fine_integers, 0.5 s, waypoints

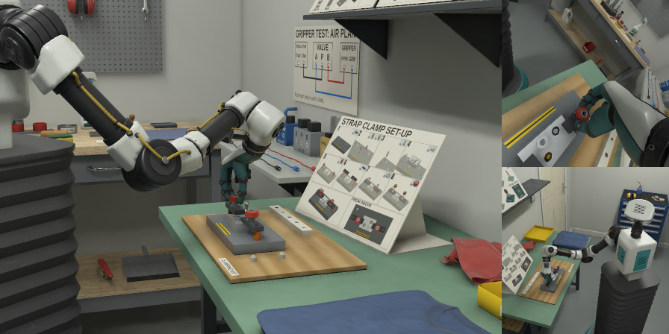R 491 -280 96, 0 0 -100, 25 97 0, 26, tips 16 23 125, 24 64 126, 6 64 126, -10 40 66, -21 39 59. Base. Camera -741 -1287 481, 77 60 -19, 61 -79 0
49053,-28012,9589,3903,31171,29,2604,1590,2319,12507,2393,6419,12614,630,6428,12633,-973,3997,6602,-2132,3861,5909,0,0,0

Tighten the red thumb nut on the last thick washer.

49076,-28212,9541,9683,29866,-41,974,1594,3428,12237,2293,6019,12414,631,6028,12333,-965,4012,6046,-1985,3907,5469,-4,2,-2
